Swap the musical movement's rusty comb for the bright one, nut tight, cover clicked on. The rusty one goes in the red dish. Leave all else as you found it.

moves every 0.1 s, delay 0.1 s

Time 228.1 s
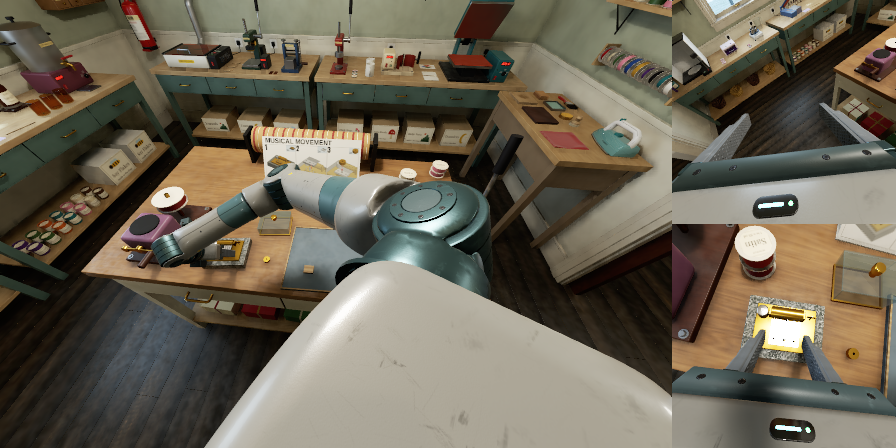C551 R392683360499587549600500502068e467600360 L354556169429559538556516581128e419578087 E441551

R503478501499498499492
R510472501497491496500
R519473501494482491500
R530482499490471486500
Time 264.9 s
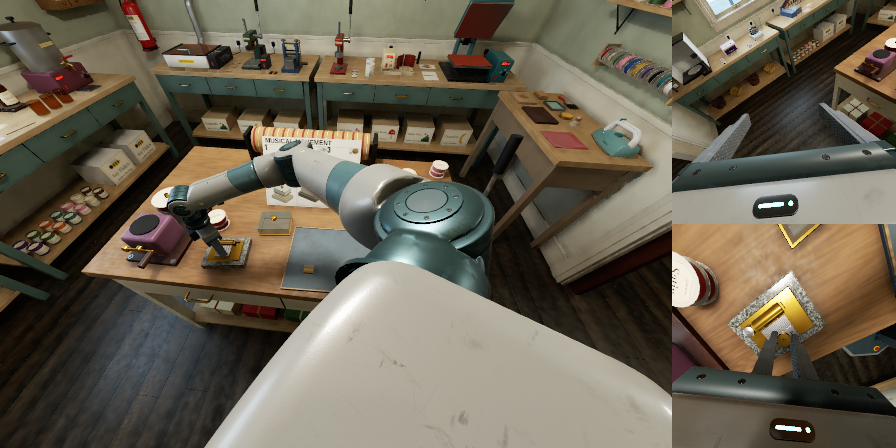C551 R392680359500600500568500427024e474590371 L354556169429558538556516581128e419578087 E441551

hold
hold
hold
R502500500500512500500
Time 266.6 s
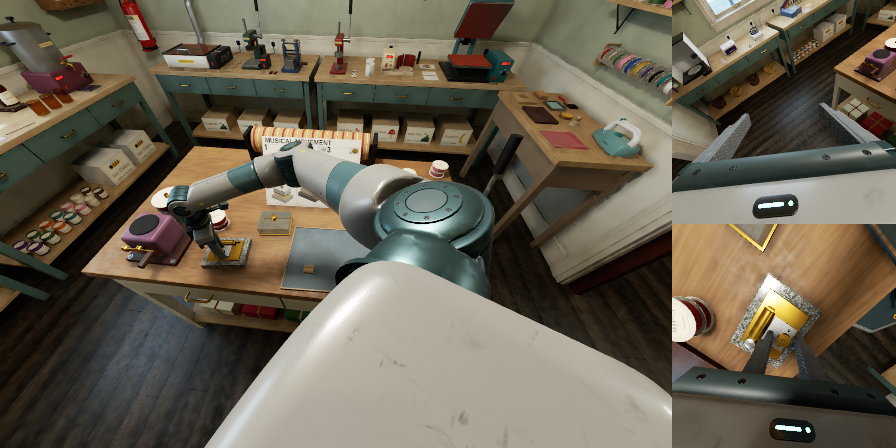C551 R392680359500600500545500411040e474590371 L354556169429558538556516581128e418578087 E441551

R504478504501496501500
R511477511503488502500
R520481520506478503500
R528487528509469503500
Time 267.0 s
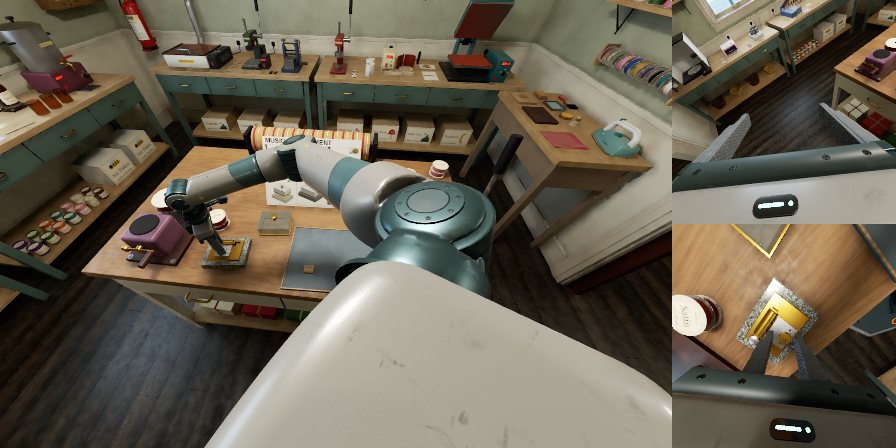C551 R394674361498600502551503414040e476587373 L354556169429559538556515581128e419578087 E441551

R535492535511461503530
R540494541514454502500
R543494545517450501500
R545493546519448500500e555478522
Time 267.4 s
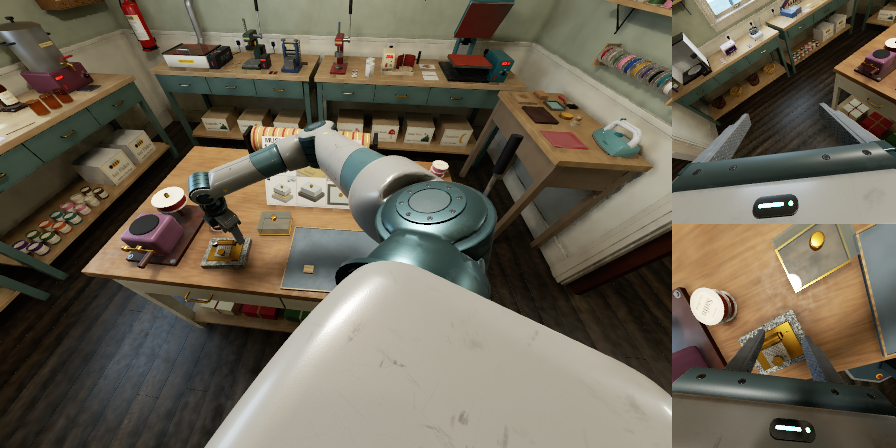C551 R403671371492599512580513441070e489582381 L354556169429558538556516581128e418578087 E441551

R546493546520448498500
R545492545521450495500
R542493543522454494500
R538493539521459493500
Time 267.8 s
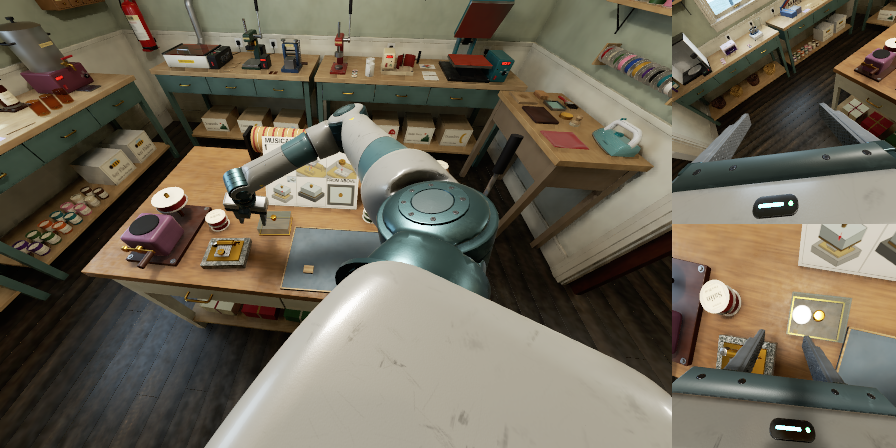C551 R420668389481594529598517509070e508575387 L354556169429558538556516581128e418578087 E441551

R533496533518465493500
R527497526515472494500e528490503
R519501518511480495500
R511505511507489497500
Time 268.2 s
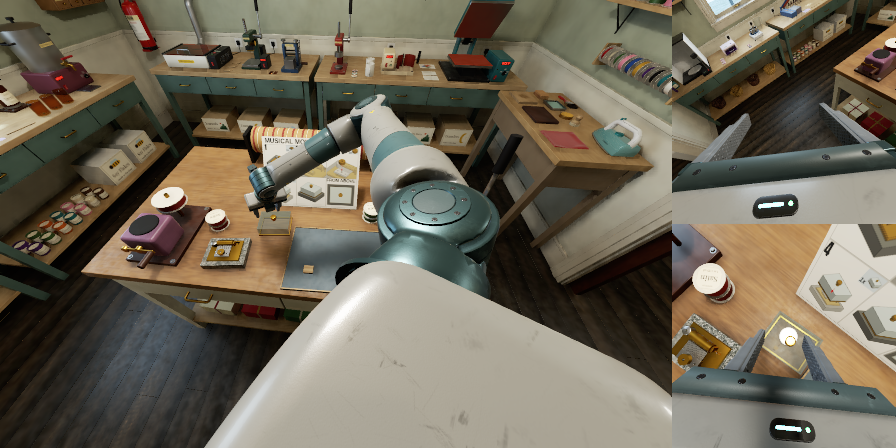C551 R430667400474588539587504550070e522571389 L354556169429558538556516581128e418578087 E441551

R505508504503495499500
hold
hold
hold
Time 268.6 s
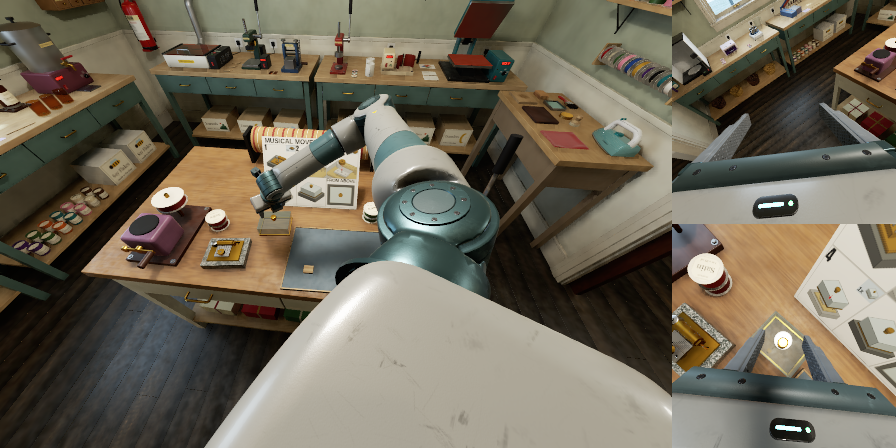C551 R432670401472587541583500556070e524571389 L354556169429559538556516581128e418578087 E441551

R502499500
hold
R501500500500500500472
R501507500
R501516500500501500500
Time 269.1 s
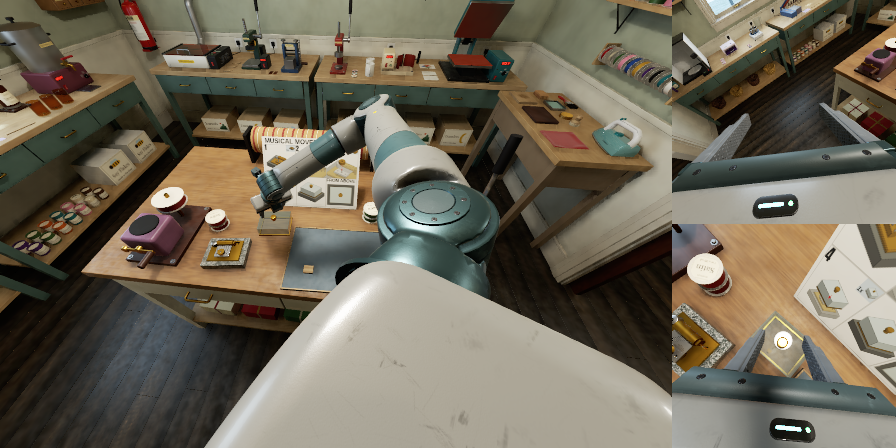C551 R432670402472587541583500556068e525571390 L354556169429558538556516581128e418578087 E441551

R502521500
R501522499
R501518499
R501514499
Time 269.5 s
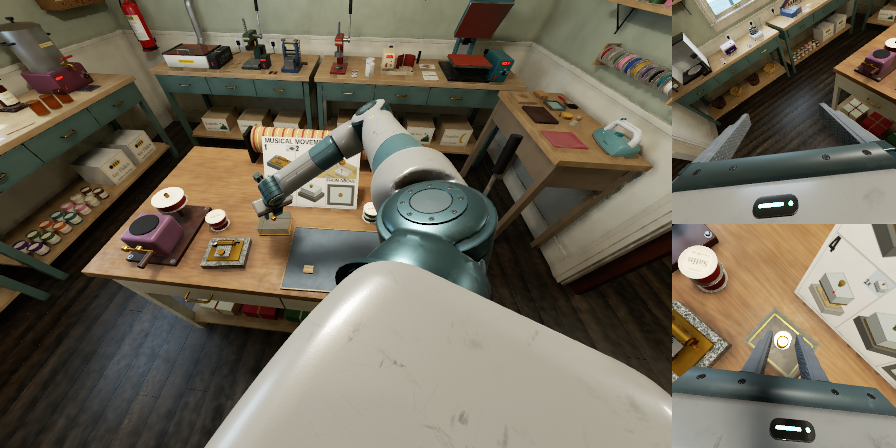C551 R432676402473587541584500555042e523574389 L354556169429559538556516581128e418578087 E441551

R501507500
hold
hold
hold
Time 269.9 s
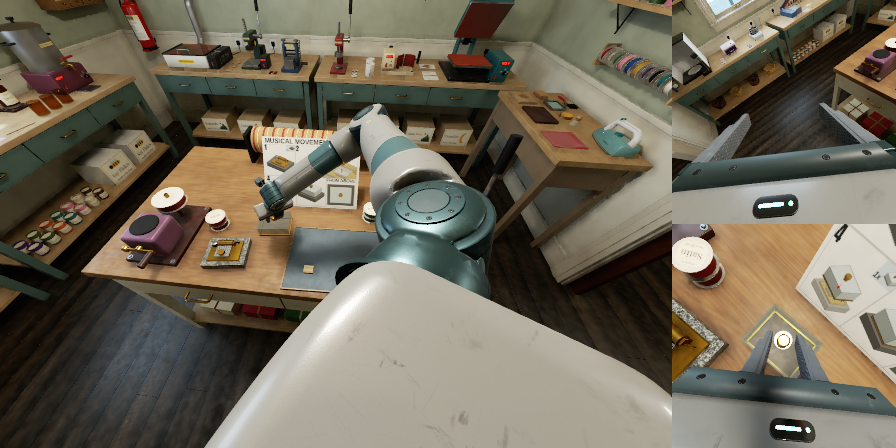C551 R432679402473587541584500555042e522576388 L354556169429558538556516581128e418578087 E441551

R501500499500500500469
hold
hold
hold
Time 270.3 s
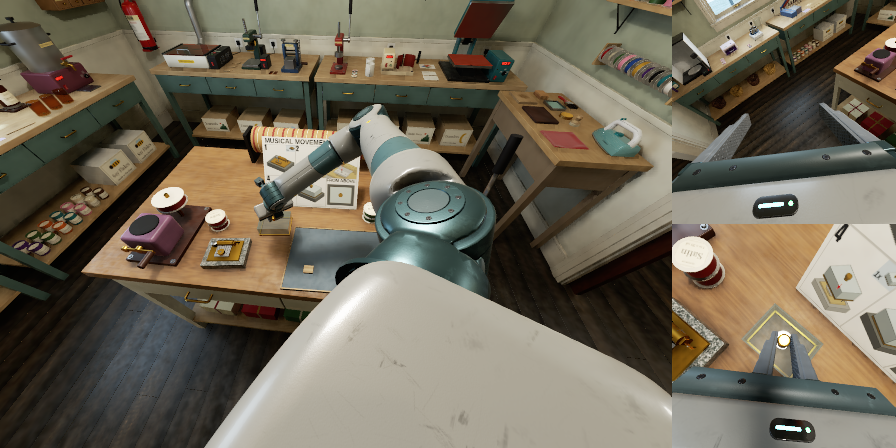C551 R432679401473587541584500555023e522576388 L354556169429558538556516581128e418578087 E441551

R502495500e498495501
R502487500
R501477500
R500469500
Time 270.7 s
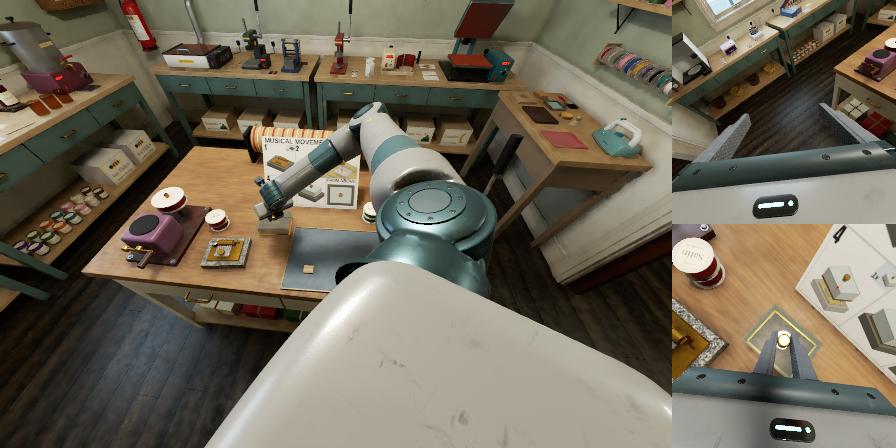C551 R433678401473587541584500555023e522575388 L354556169429559538556516581128e418578087 E441551

R501466500
R501468500
R501474500
R501481500
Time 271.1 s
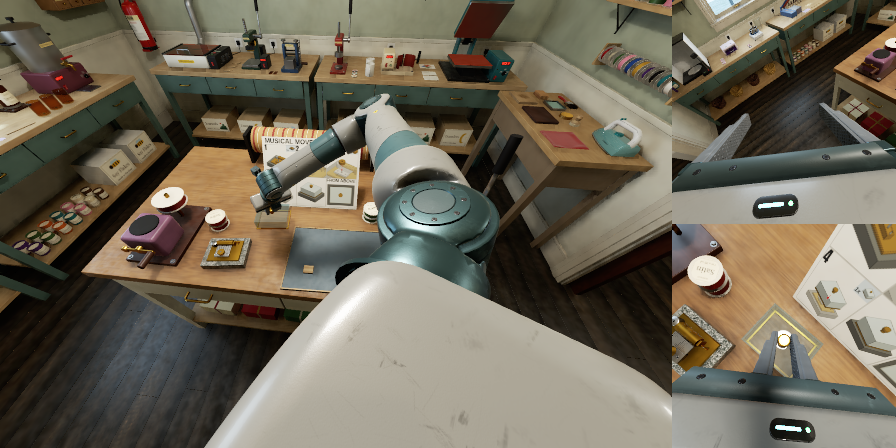C551 R433667402473587541584500555023e525571390 L354556169429558538556516581128e418578087 E441551

R500487500
hold
hold
R501498499
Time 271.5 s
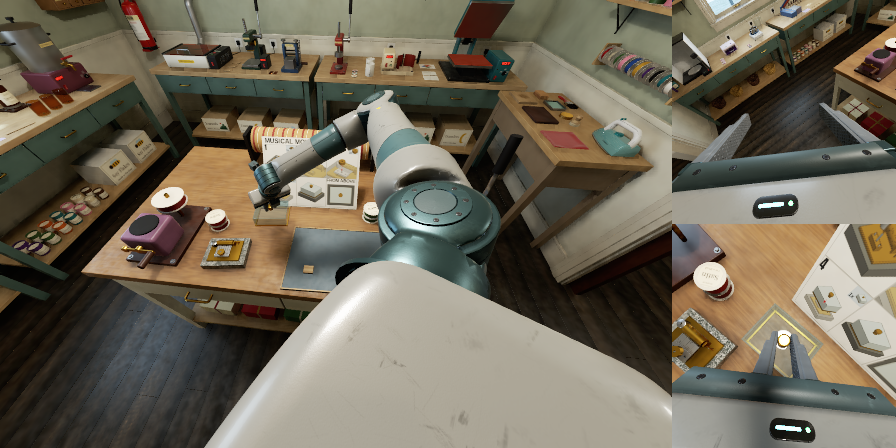C551 R432663402473587541584500555023e526569390 L354556169429559538556516581128e418578087 E441551

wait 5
R500499499
hold
hold
hold
R493495493e487498500
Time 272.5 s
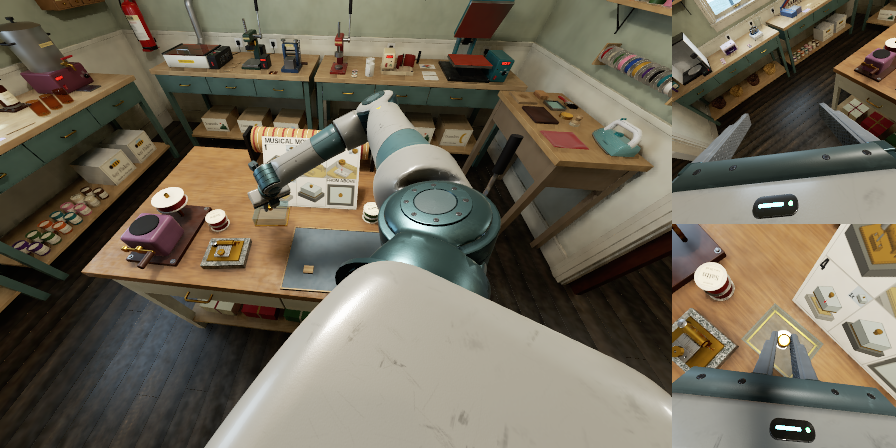C551 R432663401473587541584500555023e526569390 L354556169429558538556516581128e418578087 E441551

R483491485
R469486475
R460484468
R452484461e446503494
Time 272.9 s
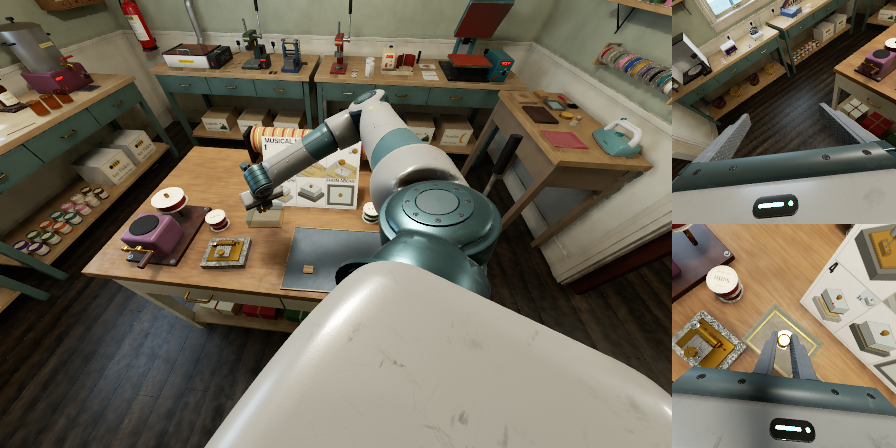C551 R425661396473587541584500555023e521568390 L354556169428558538556516581128e418578087 E441551

R449485457e440502491
R449489454500499500500e439503488
R451493454e441506485
R455498456e443508482
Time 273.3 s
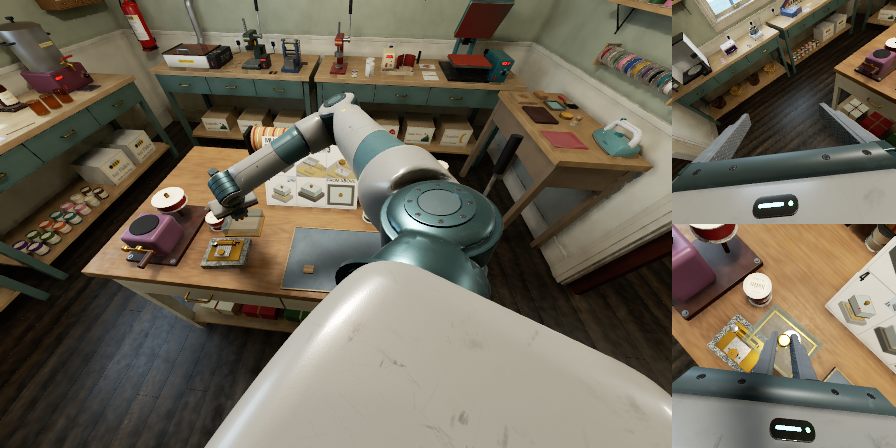C551 R408657382473587541583500555023e503569387 L354556169429559538556516581128e418578087 E441551

R459501459e449509481
R466505466501499501500e458510482
R474508473
R485511484
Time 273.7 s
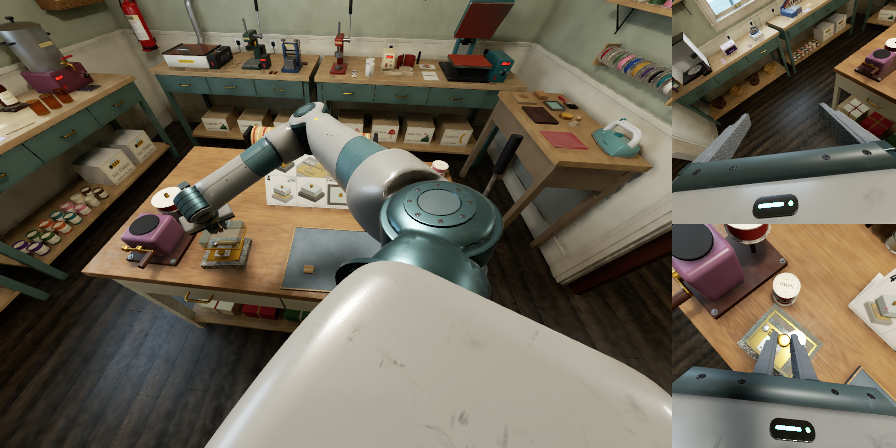C551 R394658369473587541583500556023e485572382 L354556169429558538556516581128e419578087 E441551

R493511492
R499508498
hold
hold
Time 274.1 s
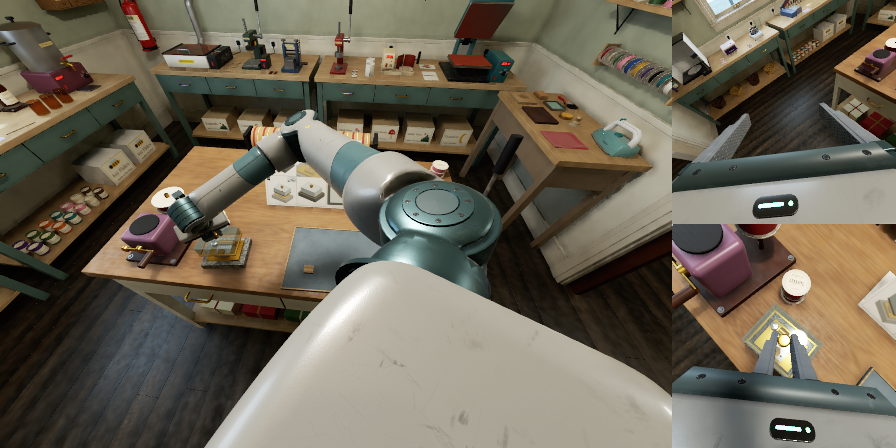C551 R391661366472587541583500556023e480575378 L354556169429558538556516581128e419578087 E441551

hold
R501506501499500500500
R501513501
R502518501
R502519501
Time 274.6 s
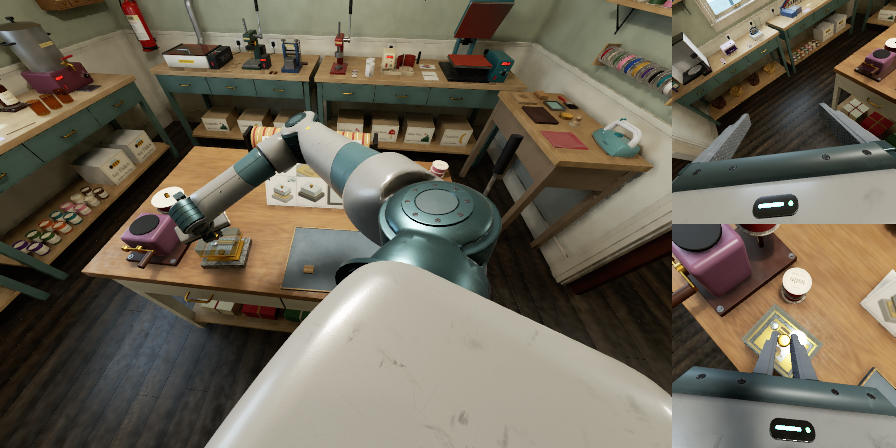C551 R391664366473587540583500556023e480576378 L354556169429558538556516581128e418578087 E441551

R502517500
R502515500
R501511500
R501508500
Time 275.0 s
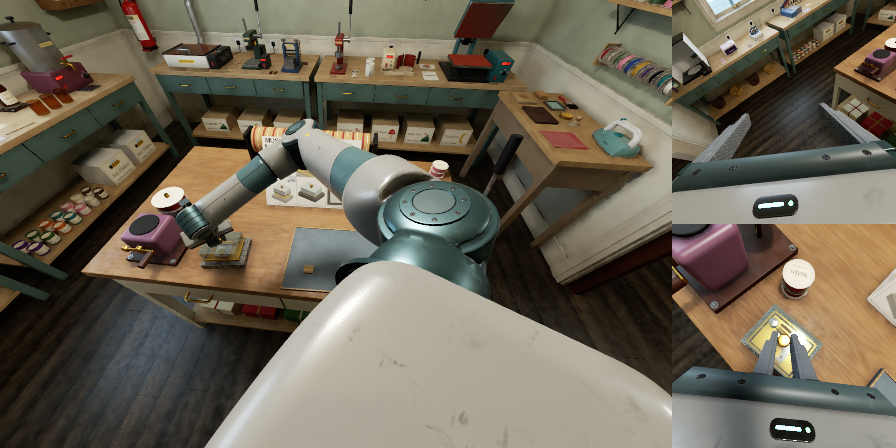C551 R391670366473587540583500556023e480580377 L354556169429559538556516581128e418578087 E441551

R501506500e496501498
R502505500
R502505500
R501506500
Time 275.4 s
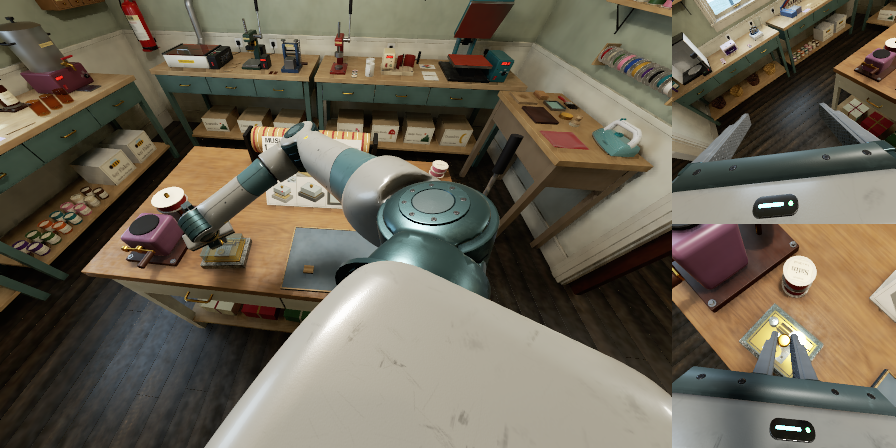C551 R391672366472587541583500556023e479581377 L354556169429558538556516581128e418578087 E441551

hold
hold
hold
R502502500
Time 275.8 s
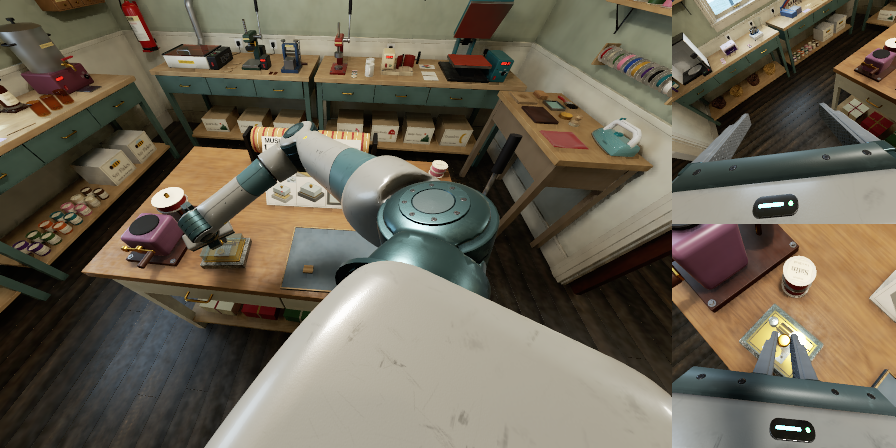C551 R391672366472587541583500556023e478581377 L353556169429558538556516581128e418578088 E441551

R502499500
R502498500
hold
R501498500
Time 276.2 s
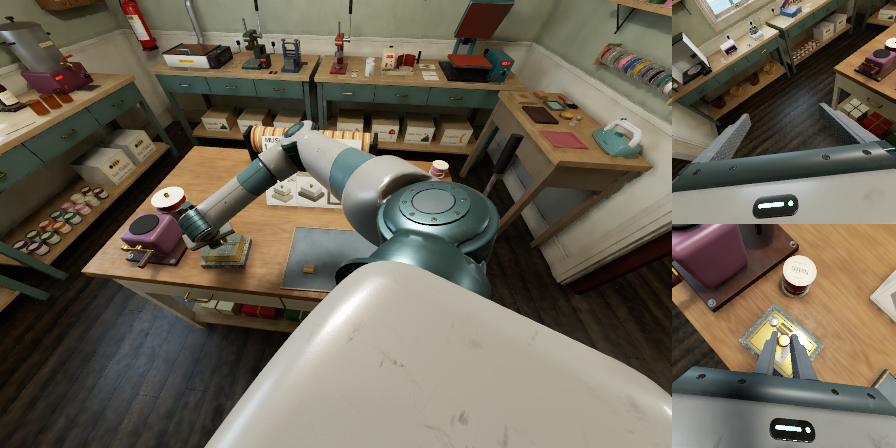C551 R391672366472587541583500556023e479581376 L354556169429559538556516581128e418578087 E441551

hold
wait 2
R501500500
R501502500
R501501500
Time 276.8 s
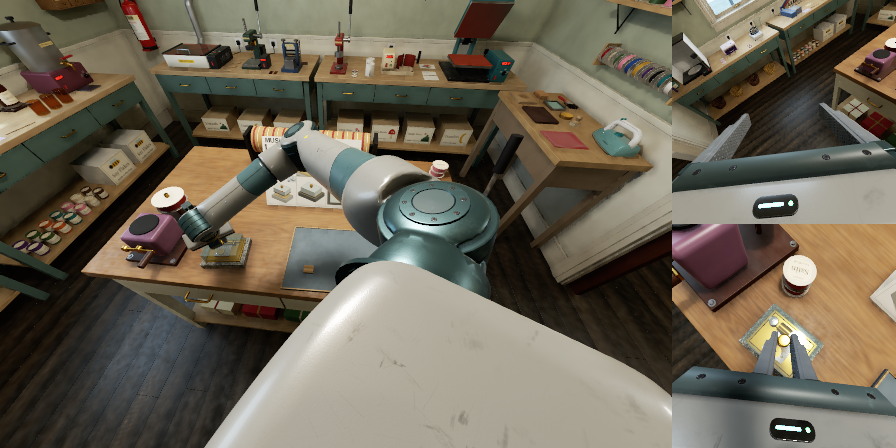C551 R391672366473587540583500556023e479581377 L354556169429558538556516581128e418578087 E441551

R501500500500500500527
hold
hold
hold
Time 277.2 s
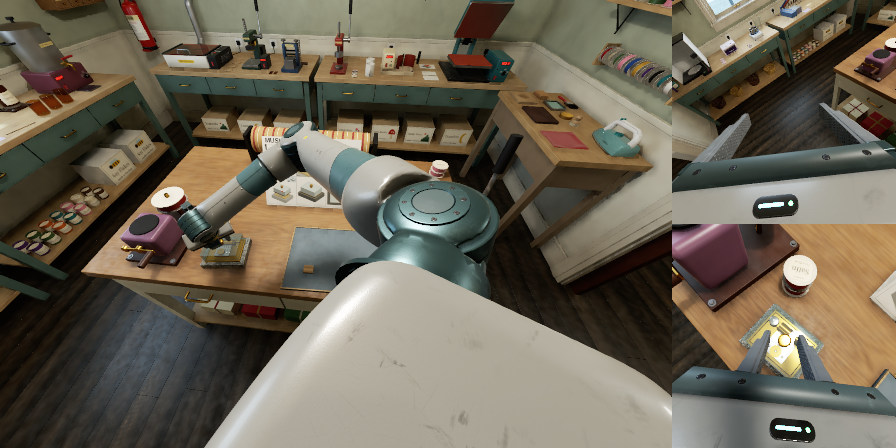C551 R391672366473587540583500556050e479581376 L354556169429559538556516581128e418578087 E441551

R503497500
R504490498
R505480496
R506470492
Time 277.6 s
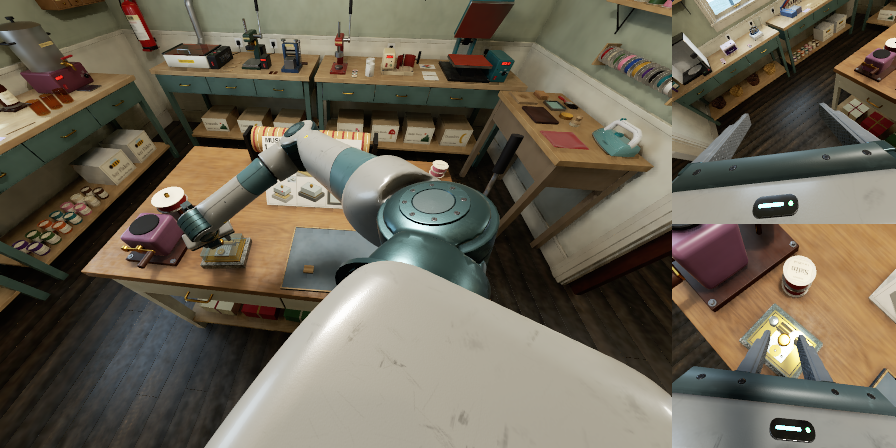C551 R392671366473587541583500556050e479581377 L354556169429558538556516581128e418578087 E441551

R508462490e502480506
R510455487e502476507
R513450485e502473507
R514449483e502475506
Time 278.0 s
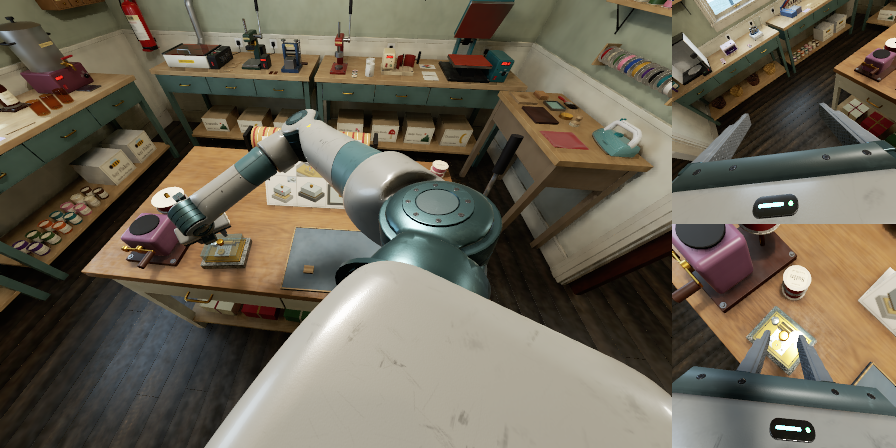C551 R394658362472587541583500556050e480575379 L354556169429558538556516581128e418578087 E441551

R514451482500500499540e501476505
R512457485500500499540e499479503
R510465488500500499540e498481502
R508474491500501500520
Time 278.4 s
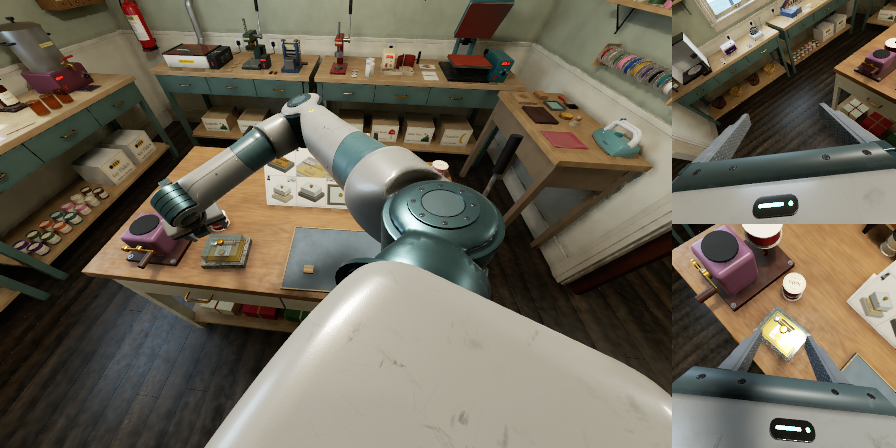C551 R398642356472587540583500556090e481567381 L354556169429558538556516581128e418578087 E441551

R506481494
hold
hold
R502498500
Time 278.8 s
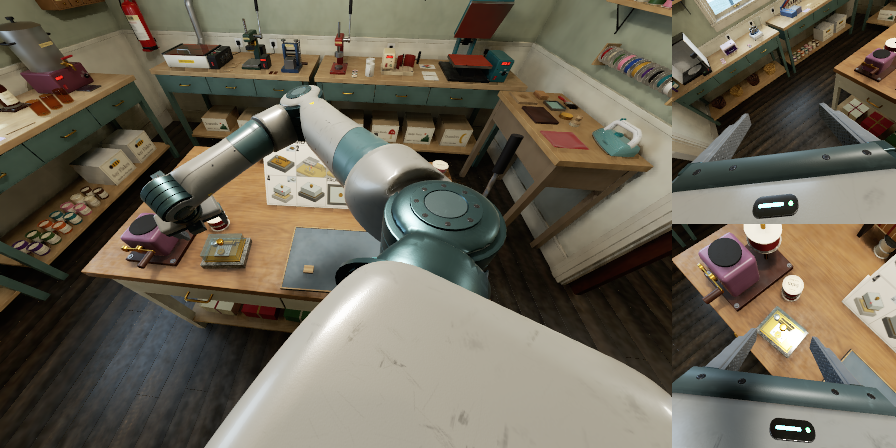C551 R399636354473587541583500556100e481562382 L354556169429559538556516581128e418578087 E441551

hold
hold
hold
hold
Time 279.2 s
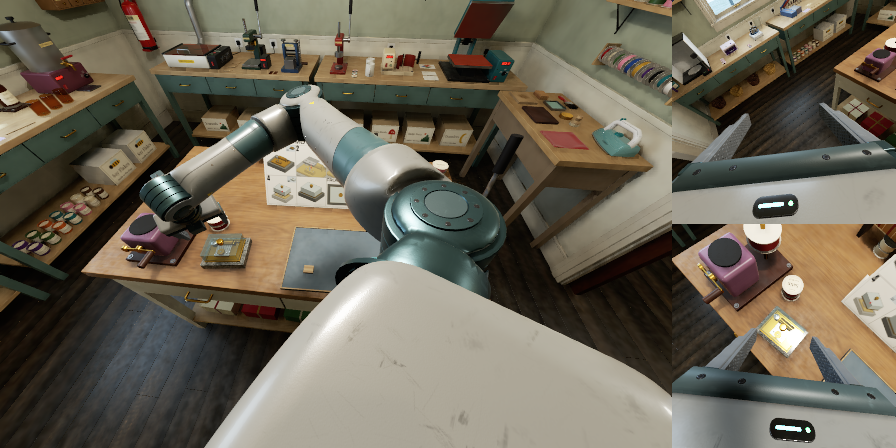C551 R399636354473587541583500556100e481562381 L354556169429558538556516581128e418578087 E441551

hold
hold
R502499501
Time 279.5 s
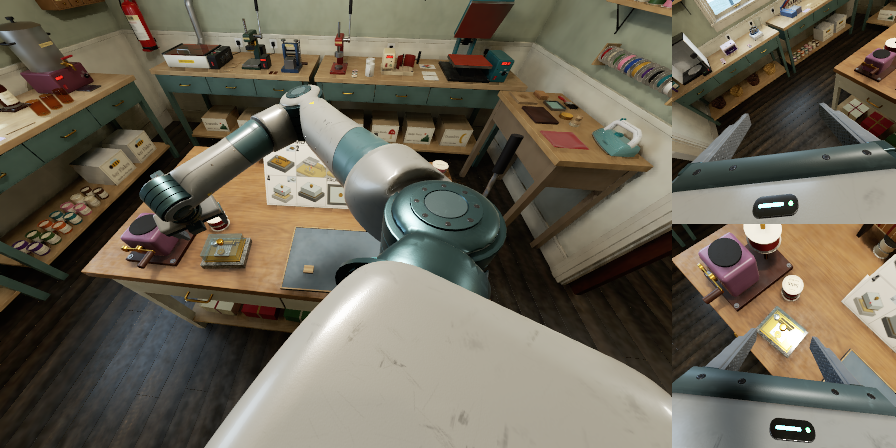C551 R399636354473587541583500556100e481562381 L354556169429558538556516581128e418578087 E441551

hold
hold
hold
hold
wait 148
done
